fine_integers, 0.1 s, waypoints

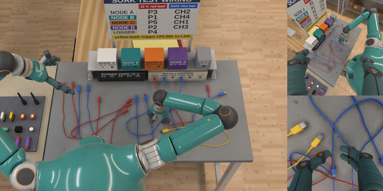R 304 -333 896, 4 1 -100, 66 75 3, 25, tips 0 -21 146, 12 20 147, -12 21 146. L 295 28 1414, 19 -60 -78, -95 -30 0, 126, tips 0 75 145, 12 -74 147, -12 -74 147. Base. Camera -428 -143 2433, 50 -8 -86, -19 -98 -2
30405,-33320,89610,10917,29085,372,2479,0,-2135,14554,1152,2029,14654,-1152,2078,14636,29537,2846,141402,21295,-15584,7580,12610,0,7513,14545,1151,-7403,14656,-1152,-7404,14656,0,0,0

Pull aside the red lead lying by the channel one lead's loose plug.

30796,-33510,88698,11035,28986,482,2516,0,-2130,14560,1151,2019,14660,-1152,2090,14631,29511,2883,141356,21341,-15557,7560,12610,0,7513,14545,1151,-7403,14656,-1152,-7404,14655,-25,18,-1
